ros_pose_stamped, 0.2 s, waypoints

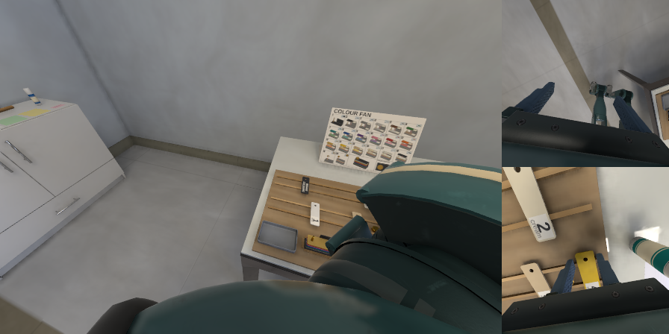R 82 -681 37, -1 1 -100, -78 -62 0, 41. L 405 339 400, 0 0 -100, 0 -100 0, 110. Base. Head -35 41. Camera 99 -48 614, 62 -43 -66, -57 -82 0
right_pose: {position: {x: 0.0823, y: -0.6809, z: 0.0371}, orientation: {x: -0.900, y: 0.436, z: 0.005, w: 0.001}}
right_gripper: {position: 0.0406}
left_pose: {position: {x: 0.4051, y: 0.3395, z: 0.3998}, orientation: {x: 1.000, y: 0.000, z: 0.000, w: 0.000}}
left_gripper: {position: 0.1100}
base: {forward: 0.0000, left: 0.0000, turn_left: 0.000}
head: {pan: -0.602, tilt: 0.720}

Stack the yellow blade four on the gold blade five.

right_pose: {position: {x: 0.0831, y: -0.6814, z: 0.0311}, orientation: {x: -0.900, y: 0.436, z: 0.005, w: 0.000}}
base: {forward: -0.0001, left: 0.0000, turn_left: 0.000}
